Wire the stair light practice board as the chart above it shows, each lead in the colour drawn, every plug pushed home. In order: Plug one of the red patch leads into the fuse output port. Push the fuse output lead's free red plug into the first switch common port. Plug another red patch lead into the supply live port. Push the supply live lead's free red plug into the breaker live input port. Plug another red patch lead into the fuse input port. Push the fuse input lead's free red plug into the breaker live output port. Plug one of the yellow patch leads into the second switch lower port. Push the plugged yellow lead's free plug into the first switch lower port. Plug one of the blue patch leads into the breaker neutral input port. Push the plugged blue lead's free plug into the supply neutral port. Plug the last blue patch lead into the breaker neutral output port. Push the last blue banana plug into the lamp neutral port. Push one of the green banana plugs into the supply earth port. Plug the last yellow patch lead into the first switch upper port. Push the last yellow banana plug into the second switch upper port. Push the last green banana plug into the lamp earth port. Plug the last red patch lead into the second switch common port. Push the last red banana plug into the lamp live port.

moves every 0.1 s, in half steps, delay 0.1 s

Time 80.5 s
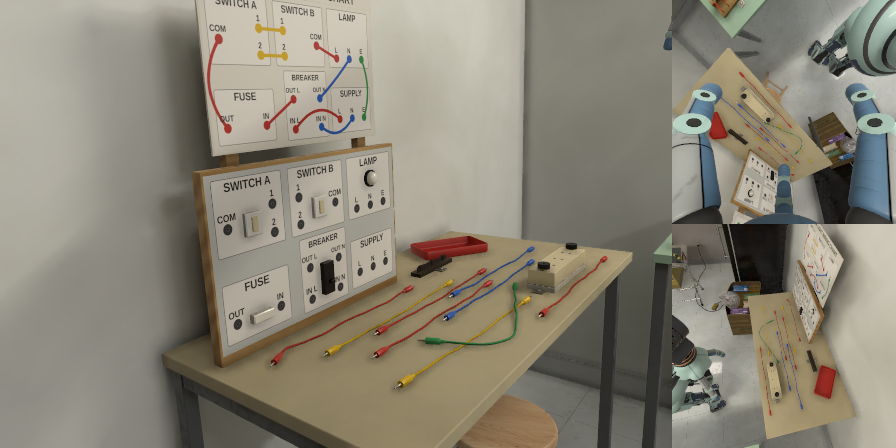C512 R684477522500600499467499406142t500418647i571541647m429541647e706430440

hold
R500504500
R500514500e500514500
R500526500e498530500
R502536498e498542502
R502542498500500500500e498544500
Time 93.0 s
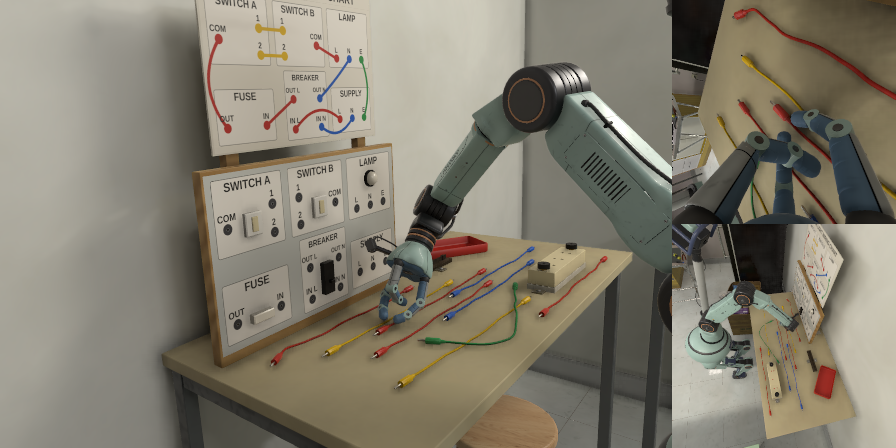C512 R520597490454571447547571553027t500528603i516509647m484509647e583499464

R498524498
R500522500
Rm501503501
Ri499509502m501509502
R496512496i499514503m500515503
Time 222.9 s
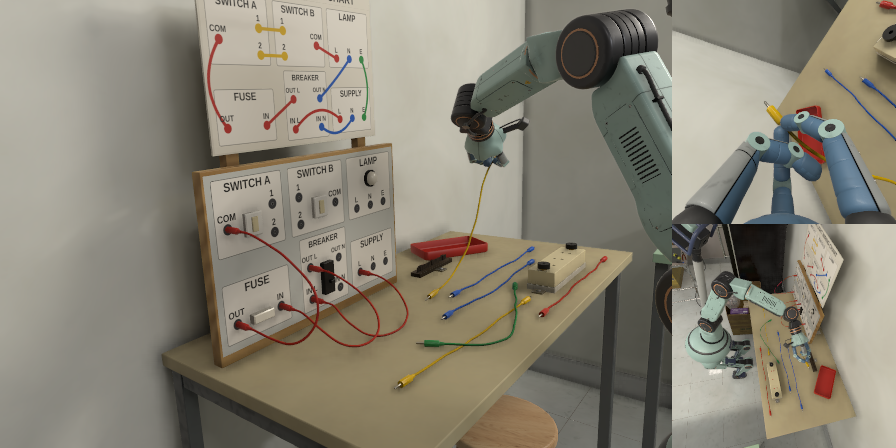C512 R593533575538553576465584459012t500528599i508500642m493500641e598483449

R423460424498468496500
R420472419495468493500
R416486417493466491500
R416496417493464491500
R414506415493462493500
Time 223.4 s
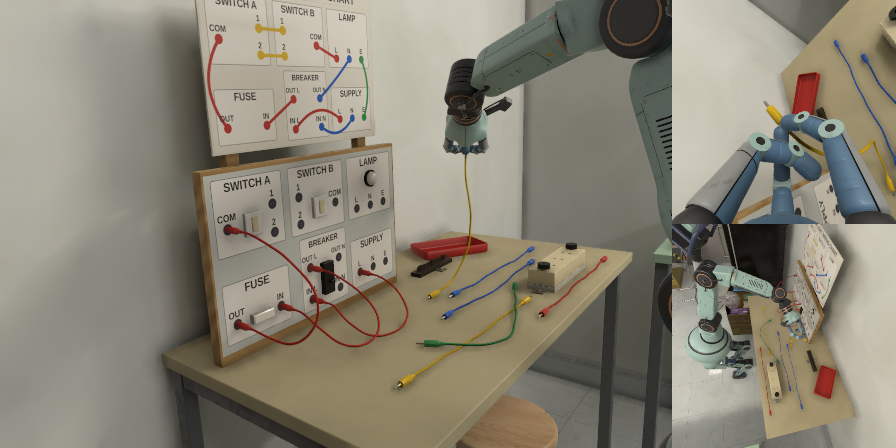C512 R571525553516553583485584449012t500528600i508500642m493500641e603475429

R416514417493462493500
R418520419491462491500
R418526419491462489500
R416530419491460491500
R416534419491460491500
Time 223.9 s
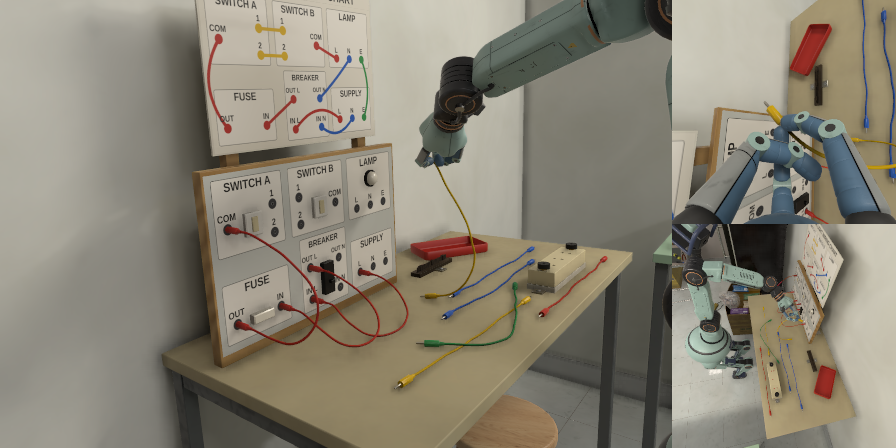C512 R547530529492558581512581443012t500528599i508500642m493500641e611472419

R420534419493462491500
R416536419493462491500
R416534421493462491500
R414536421493462489500
R414536423495464491500
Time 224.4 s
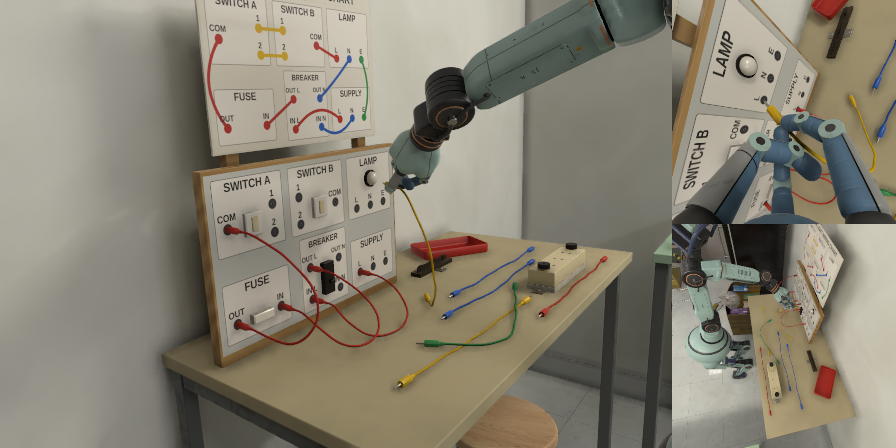C512 R525538507471564571539576448012t500528600i508500642m493500641e615472419

R411538424495464491500
R411538428495466491500
R408538434495470493500
R418532459496478496500
R433526487498486498500
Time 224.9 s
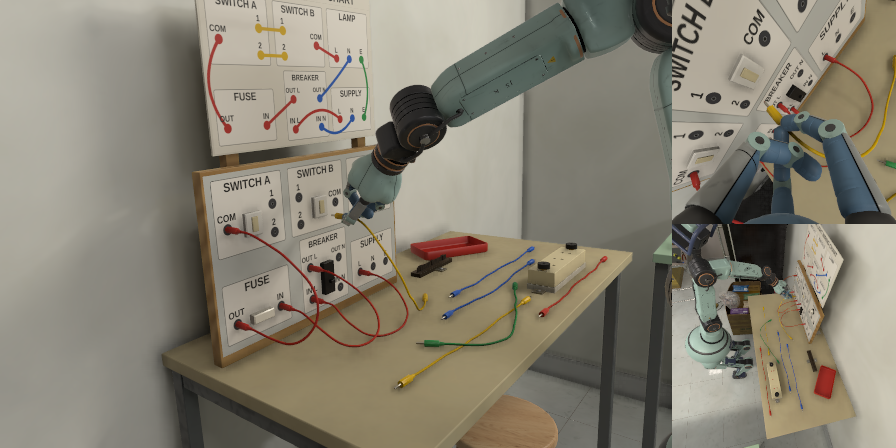C512 R501548487457569558559570460012t500528599i508500642m493500641e607473424

R453518503500494498500
R473510507
R487504507
R498502504500498502500
hold
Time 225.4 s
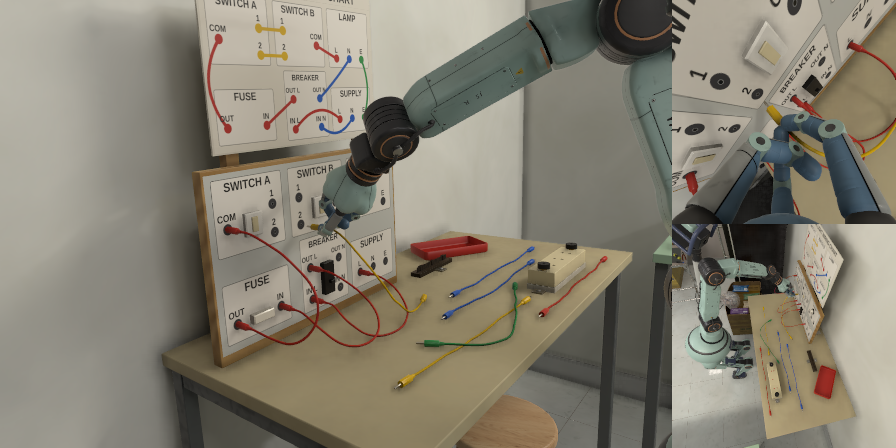C512 R492551487455570556562569463012t500528600i508500642m493500641e597476427

hold
hold
R495500506502500502500
R493500509504498502500
R491500509
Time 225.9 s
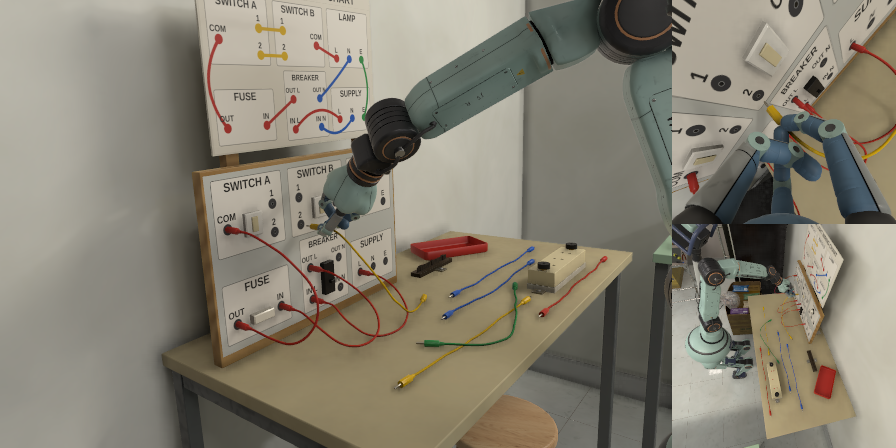C512 R491551488454569556561571464012t500528599i508500642m493500641e597476427

R491500509
R491500507
R493500507
R493500507
R491500507
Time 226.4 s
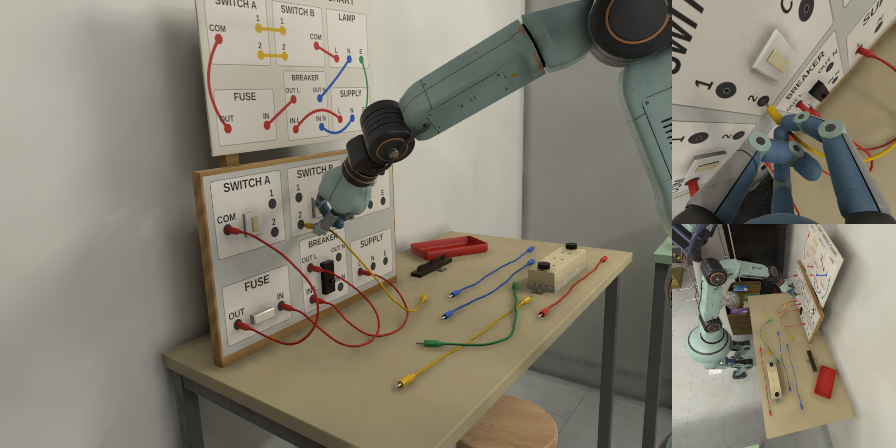C512 R489551490453568556561571465012t500528600i508500642m493500641e595477428

R493500505
hold
hold
hold
hold
R495500506
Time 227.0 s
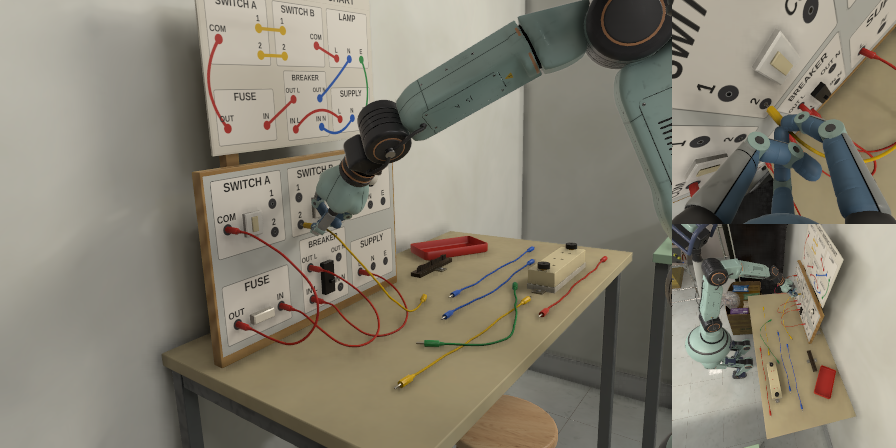C512 R488551491453568556561571465012t500528599i508500642m493501642e594477429

R489498509
R487500511
R487500511
R487498513
R484498514
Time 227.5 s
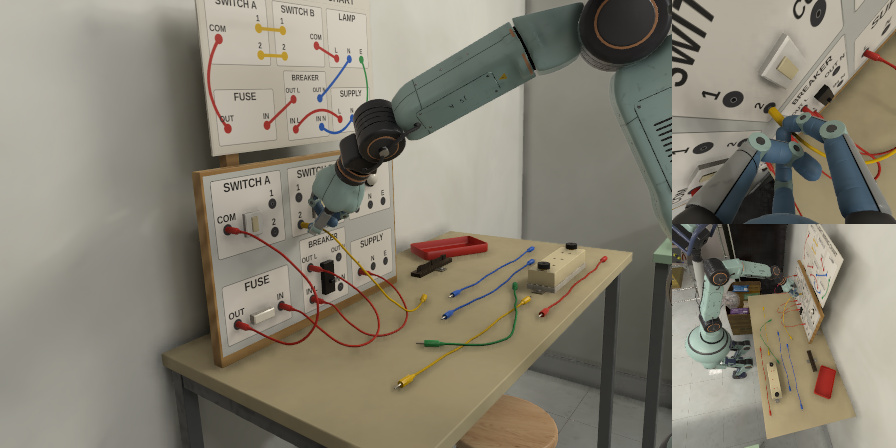C512 R486551492453568556561571464013t500528599i507503642m493504642e592478430

R482496514
R482500514
R485500512t500500501
hold
R495508506t500500502
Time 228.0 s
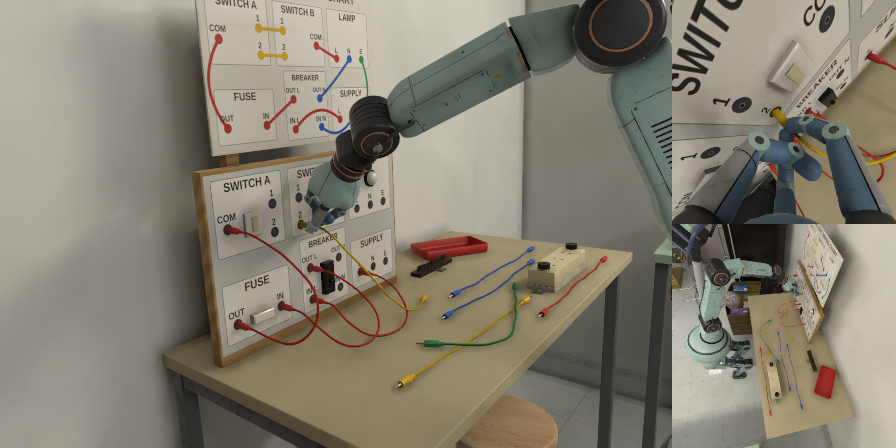C512 R485550493454569556561570464016t500528600i507507643m493507643e591479430

R502512500t500500502
R502510500i488495493m513494492
hold
hold
Rt500500497i506504500m495503500
Rt500500498i507504499m493504499
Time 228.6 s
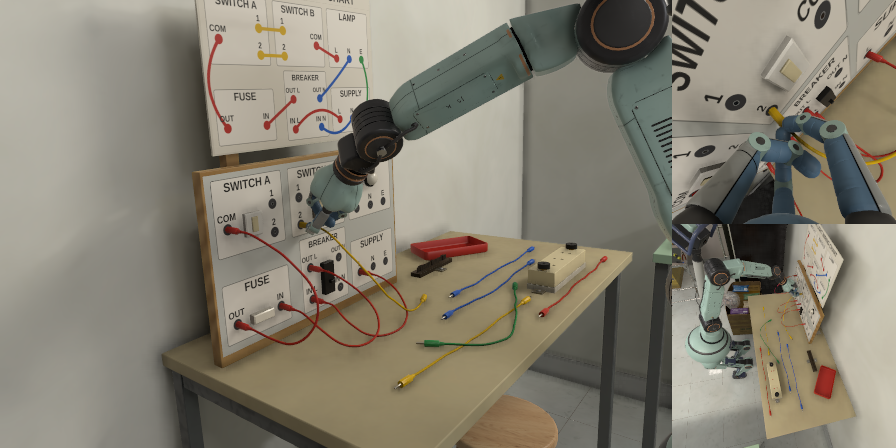C512 R486551493453568556561571465013t500528602i507503642m493503642e592478430

hold
Ri508504500m493504499
Rt500500501i505503503m494504503
Rt500500502i501502504m498502504
Rt500500502i497500502m503500502
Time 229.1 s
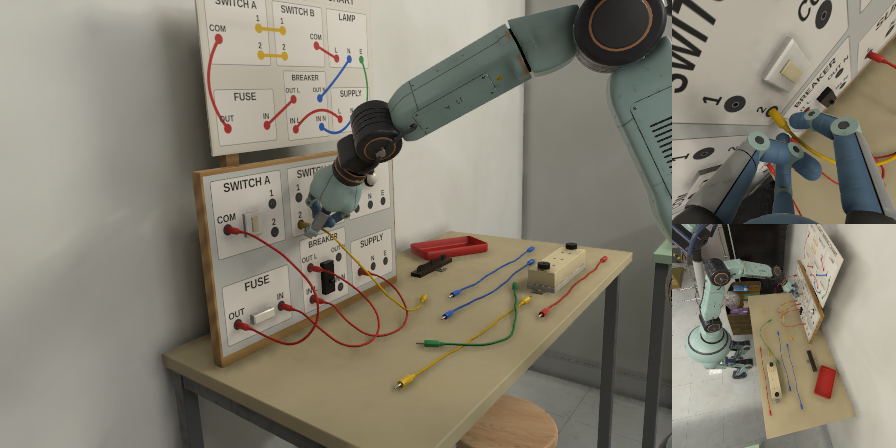C512 R485551493453568556561571465026t500528600i516507642m485508641e591478430

Ri498500502m503499502
Rt500500498i499500502m501500502
Rm499500503
hold
Rm500500501
R500498500
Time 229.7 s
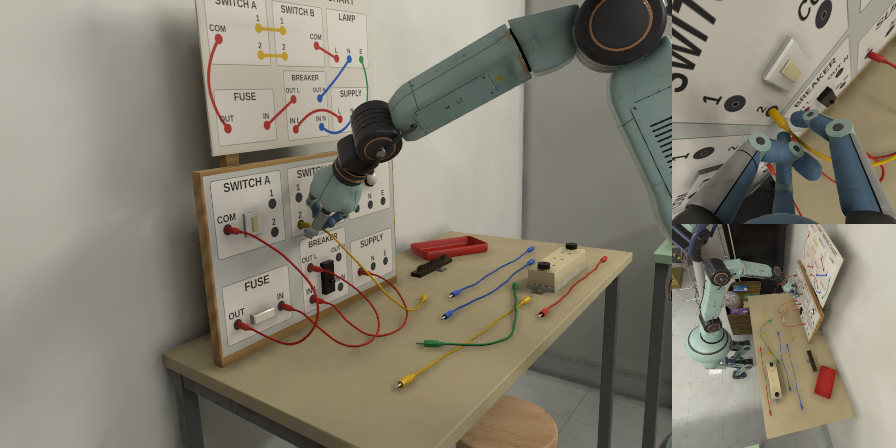C512 R485551493453568556561571465026t500528600i515509646m485508646e591478430

R505482494500500504500t500500501
R514466485499502508500
R535454473497510512500t500500502
R555458470492518515500t500500502
R573490492489532513500
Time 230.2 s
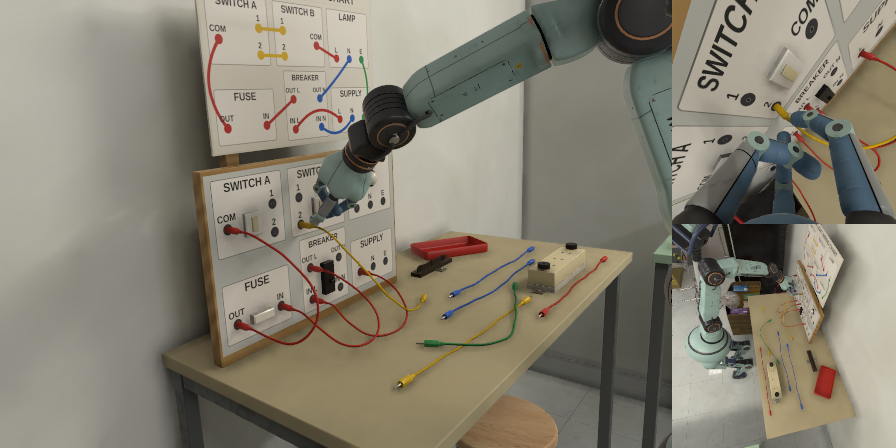C512 R490543490451566557554574461026t500528601i515508646m485508646e598476427

R588528521485544509500
R585552537485552505500
R578562542487554505500
R572572542489556505500
R568576539492558503500
